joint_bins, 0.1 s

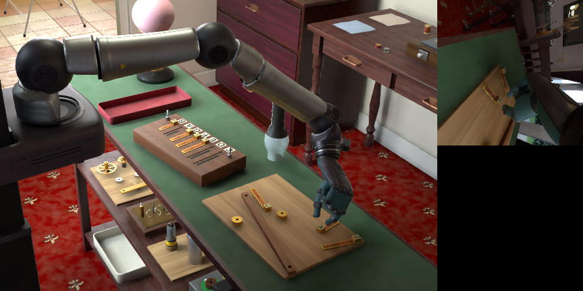R joints 21 87 3 40 127 -73 -102, 568 -335 54, -54 -5 -84, 10 -99 0, 10, tips 15 29 124, 15 65 125, 6 43 74, -10 40 66, -22 39 59. Torso joints 814. Base. Camera -311 -1161 940, 49 71 -51, 83 -56 2

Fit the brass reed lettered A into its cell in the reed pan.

128 131 128 125 128 128 128 28 128 128 128 128 128 128 128 128 128 128 128 128 128 128 128 128 128 128 128
